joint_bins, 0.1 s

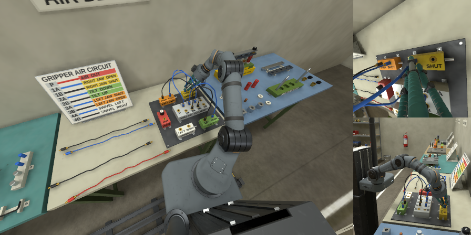R joints 51 -38 55 58 13 79 -89, 688 -78 91, 19 51 -84, 66 -70 -27, 25. Torso joints 735. Base. Head -13 55. Camera 11 153 708, 56 -13 -82, -22 -98 0

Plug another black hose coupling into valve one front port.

127 129 127 127 126 129 129 50 128 128 128 128 128 128
